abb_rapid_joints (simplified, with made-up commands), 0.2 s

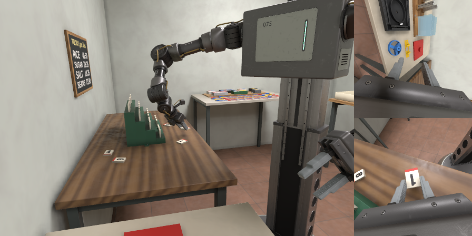R joints 73 58 -124 99 -79 6 126, 214 -491 55, -65 -10 -75, -10 99 -4, 35. L joints 44 66 -89 124 7 -34 -41, 492 265 150, 72 -39 -57, 34 -50 79, 47. Torso joints 840. Base. Camera 983 407 419, -61 -75 -25, -77 64 -4
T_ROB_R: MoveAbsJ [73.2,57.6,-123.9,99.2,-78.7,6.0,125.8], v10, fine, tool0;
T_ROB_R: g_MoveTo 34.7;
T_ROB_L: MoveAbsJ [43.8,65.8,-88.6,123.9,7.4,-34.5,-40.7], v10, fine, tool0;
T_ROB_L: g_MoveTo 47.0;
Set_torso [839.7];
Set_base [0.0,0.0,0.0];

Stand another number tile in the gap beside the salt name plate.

T_ROB_R: MoveAbsJ [79.2,67.2,-124.2,110.3,-77.1,-7.2,135.5], v300, fine, tool0;
T_ROB_R: g_MoveTo 26.7;
T_ROB_L: MoveAbsJ [43.7,65.7,-88.6,123.9,7.6,-34.5,-40.9], v10, fine, tool0;
Set_torso [840.7];
